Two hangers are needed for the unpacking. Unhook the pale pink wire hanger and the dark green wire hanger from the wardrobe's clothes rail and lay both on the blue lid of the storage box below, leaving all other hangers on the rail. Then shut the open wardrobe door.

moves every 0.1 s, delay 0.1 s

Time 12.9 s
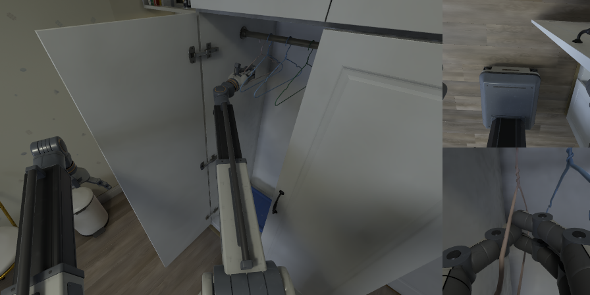C541 R536580482557480580581501442000t500496645i512504646m488504646e503595408 L377655352500600501568500573126t500575645i512426647m488426647e389597330

R500546498499500499500
R500549498
R501552498
R501553498
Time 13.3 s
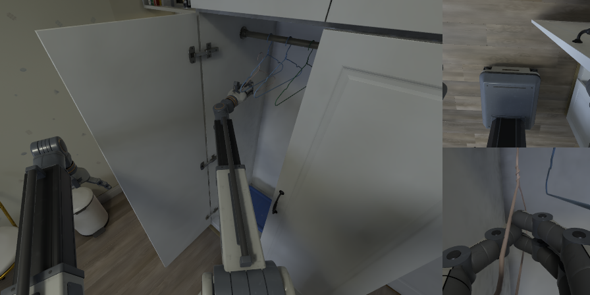C541 R536600482557480580581500442000t500496645i512504646m488504646e503611408 L377655352500600501568500573126t500575645i512426647m488426647e389597330

R501554498
R503553496
R507551493499501501500
R513549489497502502500
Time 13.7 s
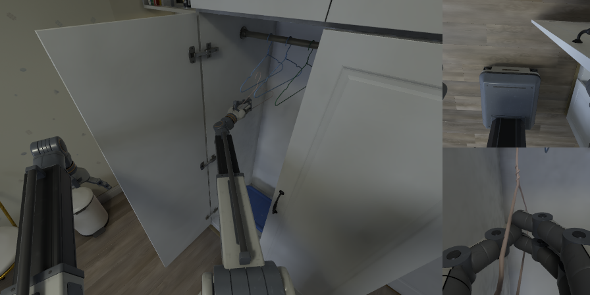C541 R536623481557480580581500442000t500496645i512504646m488504646e503631407 L377655352500600501568500573126t500575645i512426647m488426647e389597330

R518546484496502503500
R522545481495501504500
R523544480495501504500
R524544480495502504500
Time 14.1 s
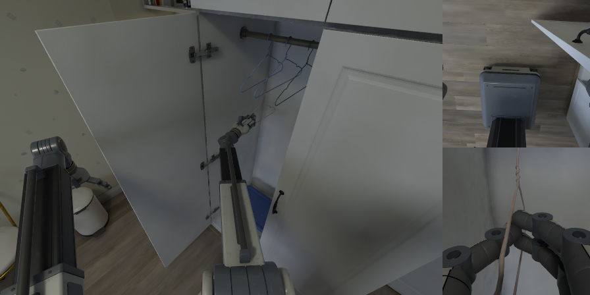C541 R544644475559488580580500440000t500496645i512504646m488504646e508645403 L377655352500600501568500573126t500575645i512426647m488426647e389597330

R524544480495502504500
R524544480495502504500
R524544480495502504500
R524544480495502504500
